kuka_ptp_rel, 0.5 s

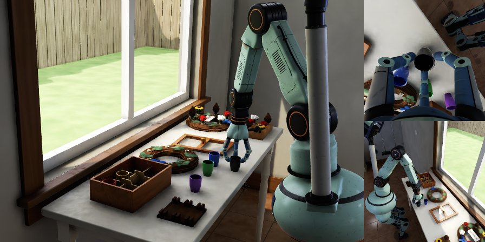R joints 36 24 131 17 18 -159, 265 -218 56, 0 -1 -100, -30 95 -1, 45, tips 0 -29 147, 27 15 146, -27 16 147. Torso joints 241. Base. Camera -176 1378 716, 38 -88 -30, -91 -41 4

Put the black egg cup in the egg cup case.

PTP_REL {A1 0.03, A2 -0.17, A3 0.02, A4 -0.11, A5 0.14, A6 0.09}
GRIP(24.9)
SET_thumb({thumb_x 0.0, thumb_y 6.1, thumb_z -2.6})
SET_index({index_x -5.8, index_y -3.8, index_z -2.6})
SET_middle({middle_x 6.2, middle_y -4.1, middle_z -2.6})
